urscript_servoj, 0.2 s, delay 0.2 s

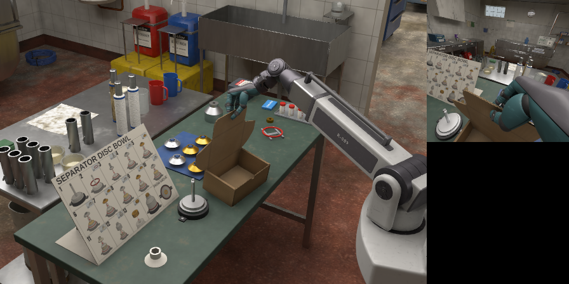R joints 40 104 83 40 -75 -14, 615 -279 295, 19 46 -86, 96 -29 6, 0, tips 15 39 122, 21 53 121, 4 53 123, -13 52 119, -27 50 106. Torso joints 678. Base. Camera 273 1201 1077, 23 -83 -51, -96 -27 1
servoj([0.7005, 1.8153, 0.083, 0.6982, -1.3079, -0.2480])
rq_move(255)
set_thumb([0.015, 0.039, 0.122])
set_index([0.021, 0.053, 0.121])
set_middle([0.004, 0.053, 0.123])
set_ring([-0.013, 0.052, 0.119])
set_little([-0.027, 0.050, 0.106])
set_torso([0.678])
set_base([0.000, 0.000, 0.0000])

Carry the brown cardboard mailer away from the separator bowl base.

servoj([0.7224, 1.8549, 0.065, 0.7321, -1.3189, -0.2700])
set_thumb([0.016, 0.046, 0.119])
set_index([0.021, 0.050, 0.120])
set_middle([0.004, 0.049, 0.121])
